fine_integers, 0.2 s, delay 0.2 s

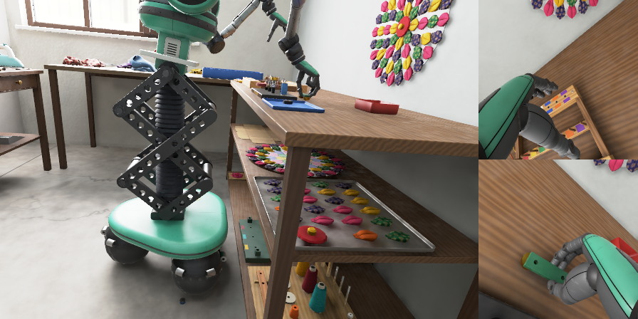R 523 20 823, 0 0 -100, 100 -2 0, 21, tips 14 29 124, 23 64 125, 6 65 125, -10 42 56, -22 42 51. L 468 392 1051, 0 0 -100, -100 0 0, 96, tips 15 12 123, 21 -106 124, 4 -106 125, -13 -107 122, -28 -104 102. Base. Camera 119 -1169 916, 12 94 -31, 99 -10 9
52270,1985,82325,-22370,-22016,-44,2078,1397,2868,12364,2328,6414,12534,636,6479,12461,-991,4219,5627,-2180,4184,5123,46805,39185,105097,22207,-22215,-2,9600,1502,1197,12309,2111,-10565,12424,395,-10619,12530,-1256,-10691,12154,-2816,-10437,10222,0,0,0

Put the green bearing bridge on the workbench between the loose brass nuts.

52295,1936,82277,-22378,-21995,-33,2923,1392,2301,12387,2353,6975,12549,654,6987,12478,-1001,4240,5601,-2118,4097,5183,46813,39186,105085,22207,-22214,-2,9600,1502,1197,12309,2111,-10565,12424,394,-10619,12530,-1257,-10691,12154,-2816,-10437,10222,18,0,-1
